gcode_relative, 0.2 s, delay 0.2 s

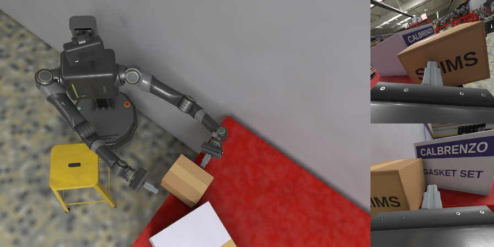R 763 279 989, 65 76 1, 76 -65 0, 0. L 668 534 994, 75 -66 4, -57 -69 -45, 0. Camera 994 182 2407, -36 19 -91, 16 98 14

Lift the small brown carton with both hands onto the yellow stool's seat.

T1 G91 G1 X0.1 Y1.7 Z-0.6 A0.0 B0.0 C-0.5 S0.4
T2 G91 G1 X7.0 Y-19.1 Z-1.3 A-0.1 B0.1 C0.5 S0.4
